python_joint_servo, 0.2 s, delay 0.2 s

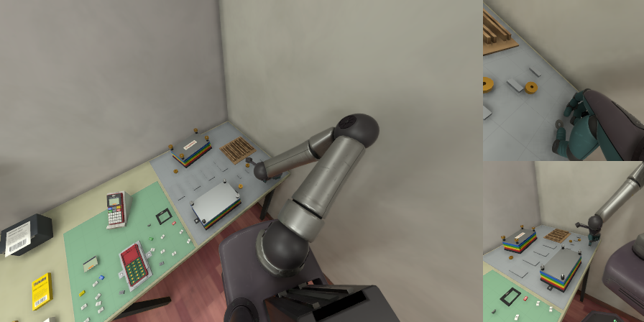R joints 55 62 47 127 56 -65 -38, 420 -150 863, 0 1 -100, 50 -86 -1, 12, tips 18 28 106, 17 66 108, 6 43 74, -10 40 66, -22 39 60. Torso joints 760. Base. Camera 13 131 1638, 58 -17 -80, -28 -96 0
arm.servo_j([0.967, 1.084, 0.812, 2.213, 0.974, -1.130, -0.667])
arm.gripper.move(0.012)
arm.move_thumb(0.018, 0.028, 0.106)
arm.move_index(0.017, 0.066, 0.108)
arm.move_middle(0.006, 0.043, 0.074)
arm.move_ring(-0.010, 0.040, 0.066)
arm.move_little(-0.022, 0.039, 0.060)
torso.move(0.760)
base.move(0.000, 0.000, 0.000)

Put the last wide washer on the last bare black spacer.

arm.servo_j([0.957, 1.123, 0.780, 2.201, 0.930, -1.134, -0.642])
arm.move_little(-0.021, 0.039, 0.060)
